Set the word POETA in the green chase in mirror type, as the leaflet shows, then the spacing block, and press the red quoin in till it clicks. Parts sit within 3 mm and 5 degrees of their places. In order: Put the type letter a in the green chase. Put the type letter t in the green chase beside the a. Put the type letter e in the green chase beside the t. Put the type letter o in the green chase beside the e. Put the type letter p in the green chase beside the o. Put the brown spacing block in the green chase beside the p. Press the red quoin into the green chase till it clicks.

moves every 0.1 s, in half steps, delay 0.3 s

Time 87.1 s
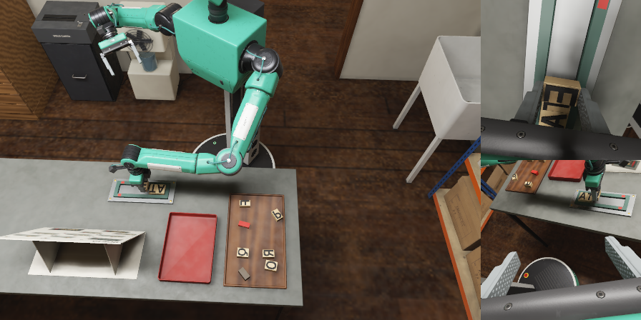C555 R390753540542565437412514456110e352768651 L405836451500600500504500600044e499781446

hold
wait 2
L504512502
L504526502501498503500
L504530500
L503524499
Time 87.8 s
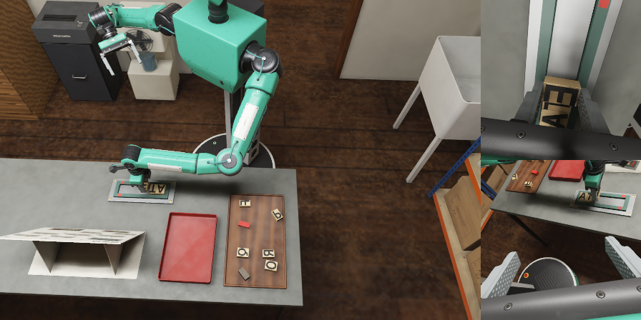C555 R390753540542565437412514455110e352768651 L406836451500600500505500600044e499781446

L504516500
L506510501
L507504499
hold
hold
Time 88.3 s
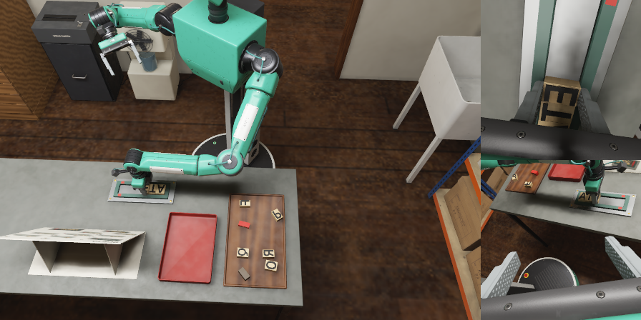C555 R390753540542565437412514455110e352768651 L406843451499600500504500600044e500784447

L504502500500500500518
hold
hold
L502498501
L502494501
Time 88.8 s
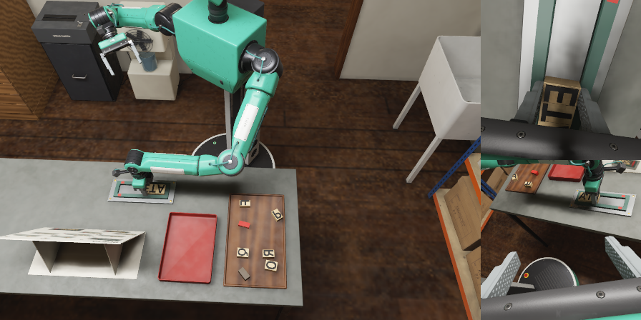C555 R390753540542565437412515455110e352768651 L406843451499600501504499600060e500784447

L502476501
L508458497
L535448480495490502500
L565452461492480503500
L589466444487474507500
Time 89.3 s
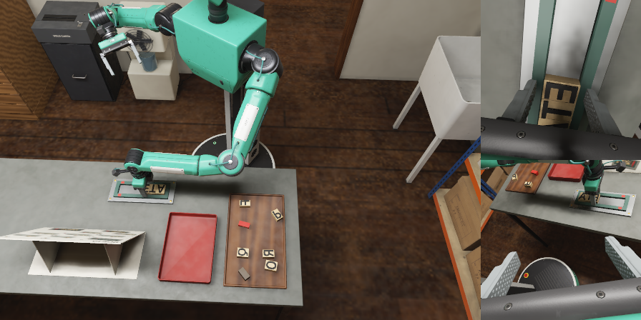C555 R390753540542565437412515455110e352768651 L407839450499600500504500600062e501782446

L601478437484470510500
L606484432483468512500
L604484431482468513500
L603482433482470518500
L603482433482470518500
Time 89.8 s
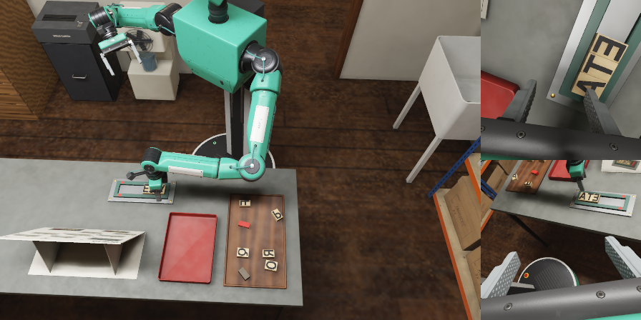C555 R391753540542565437412514455110e352768651 L429831436494599487479511597062e526779438

L605482430484470519500
L604484431484470519500
L606486432486470520500
L606488432488470519500
L605494434492470516500
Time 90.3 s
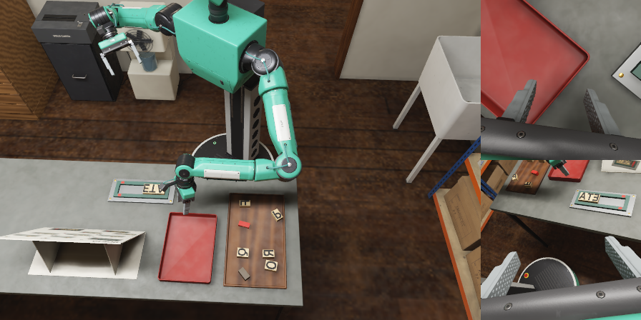C555 R391753540542565437412515455110e352768651 L456827418484594469451520585062e558776439

L605498434495470513500
L607502435498470513500
L608504436499470511500
L608508436500470509500
L606510437503470508500
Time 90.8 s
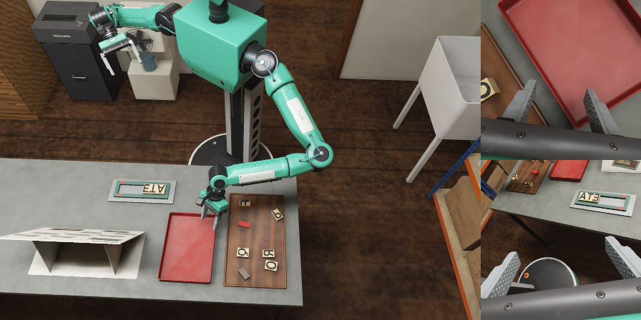C555 R391753540542565437412514455110e352768651 L484825400481589458427516566062e584768447

L608512438504470506500
L608512438504470506500
L608510438501470507500
L605508439500472509500
L599504442497474510500
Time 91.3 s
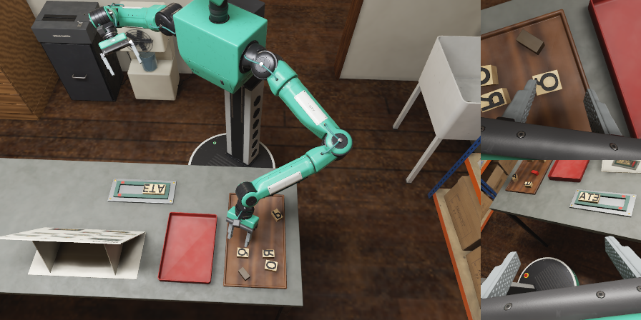C555 R391753540542565437412514455110e352768651 L512829382487589455411509544062e597760454

L587500448496476512500
L566498462495482509500
L543496477497488505500
L522498488
L508498497497498501500
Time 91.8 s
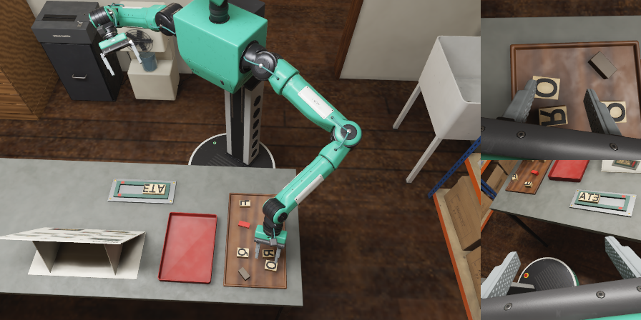C555 R391753540542565437412514455110e352768651 L536830368490587451403501523062e604754458

hold
L500498504500500500500
hold
hold
hold
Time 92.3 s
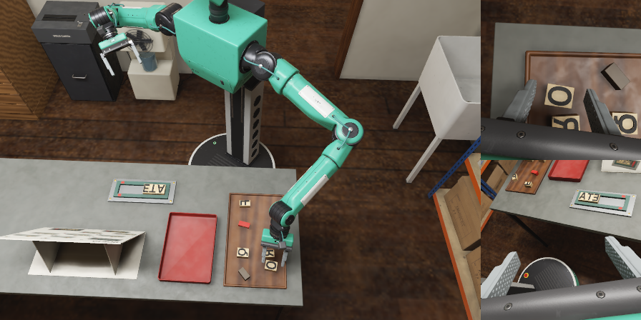C555 R391753540542565437412514456110e352768651 L539830366490586450402500520062e604753459

hold
L498496504
hold
L498498504
hold
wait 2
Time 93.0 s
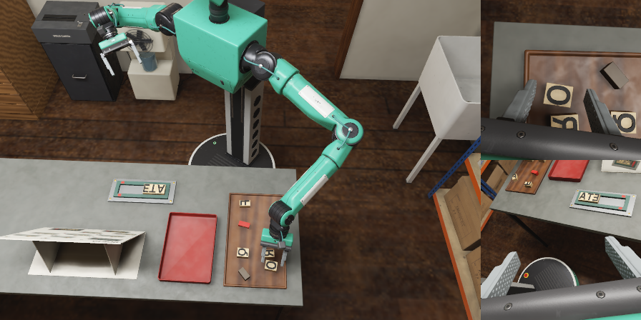C555 R391753540542565437412514456110e352768651 L538830366490586450402500520062e604753459

L499514502
L499532502
L499546502e487516491
L500546500
L500538500
L501530503
